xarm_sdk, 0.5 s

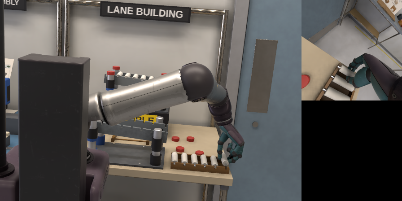R 371 -501 901, 1 26 -97, -6 -96 -26, 17, tips 15 29 125, 24 61 126, 7 62 126, -9 40 61, -21 39 55. Camera -931 -210 1408, 97 -1 -23, 1 -100 7
arm.set_servo_cartesian([370.7, -500.7, 900.8, -165.1, 0.0, -3.5])
arm.set_gripper_position(150)
arm.move_thumb(15.2, 29.4, 124.6)
arm.move_index(24.3, 61.0, 126.0)
arm.move_middle(6.5, 61.7, 125.8)
arm.move_ring(-9.4, 39.9, 60.6)
arm.move_little(-20.7, 39.1, 54.7)

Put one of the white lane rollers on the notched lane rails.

arm.set_servo_cartesian([381.0, -428.5, 1000.5, -164.3, -0.1, -3.1])
arm.set_gripper_position(18)
arm.move_thumb(16.1, 41.6, 121.5)
arm.move_index(22.9, 53.5, 123.8)
arm.move_middle(6.1, 56.6, 123.6)
arm.move_ring(-9.9, 40.4, 57.9)
arm.move_little(-20.8, 40.1, 52.4)
